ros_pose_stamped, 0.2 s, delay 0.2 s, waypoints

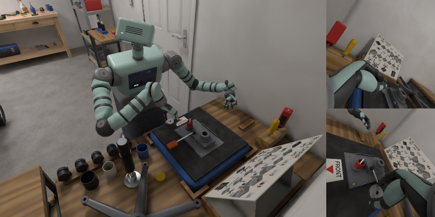R 456 15 192, -2 -5 -100, 81 58 -4, 35, tips 14 13 105, 18 60 106, 3 62 105. L 515 360 187, 16 -98 -8, -99 -17 1, 0, tips 12 -35 104, 18 -42 105, 4 -41 105. Base. Camera 1040 -335 839, -68 36 -64, 49 87 -3
right_pose: {position: {x: 0.4555, y: 0.0148, z: 0.1919}, orientation: {x: 0.457, y: 0.889, z: -0.024, w: 0.004}}
right_gripper: {position: 0.0351}
right_thumb: {thumb_x: 0.0139, thumb_y: 0.0133, thumb_z: 0.1048}
right_index: {index_x: 0.0182, index_y: 0.0601, index_z: 0.1056}
right_middle: {middle_x: 0.0030, middle_y: 0.0618, middle_z: 0.1051}
left_pose: {position: {x: 0.5148, y: 0.3604, z: 0.1871}, orientation: {x: 0.563, y: -0.474, z: 0.515, w: 0.439}}
left_gripper: {position: 0.0000}
left_thumb: {thumb_x: 0.0118, thumb_y: -0.0347, thumb_z: 0.1040}
left_index: {index_x: 0.0180, index_y: -0.0419, index_z: 0.1050}
left_middle: {middle_x: 0.0039, middle_y: -0.0413, middle_z: 0.1047}
base: {forward: 0.0000, left: 0.0000, turn_left: 0.000}

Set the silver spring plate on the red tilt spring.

right_pose: {position: {x: 0.4646, y: 0.1129, z: 0.1719}, orientation: {x: 0.457, y: 0.889, z: -0.013, w: 0.003}}
right_gripper: {position: 0.0203}
right_thumb: {thumb_x: 0.0147, thumb_y: 0.0225, thumb_z: 0.1037}
right_index: {index_x: 0.0178, index_y: 0.0531, index_z: 0.1044}
right_middle: {middle_x: 0.0032, middle_y: 0.0598, middle_z: 0.1047}
left_pose: {position: {x: 0.5150, y: 0.3594, z: 0.1870}, orientation: {x: 0.563, y: -0.474, z: 0.515, w: 0.439}}
left_thumb: {thumb_x: 0.0128, thumb_y: -0.0369, thumb_z: 0.1032}
left_index: {index_x: 0.0173, index_y: -0.0397, index_z: 0.1041}
left_middle: {middle_x: 0.0033, middle_y: -0.0402, middle_z: 0.1049}
base: {forward: -0.0001, left: 0.0001, turn_left: 0.000}
